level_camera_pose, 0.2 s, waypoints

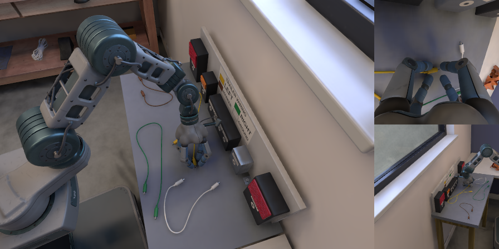R 29 729 315, 12 86 -50, -55 -36 -75, 31, tips 0 -26 157, 24 0 157, 0 24 157, -25 0 158. Base. Camera 1556, 0 84 54, 100 0 0
R507682329512586450445464425031t500500500i500500500m500500500r500500500 B500500500

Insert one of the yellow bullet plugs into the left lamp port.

R507682329515576437444454431031t500501500r500500501
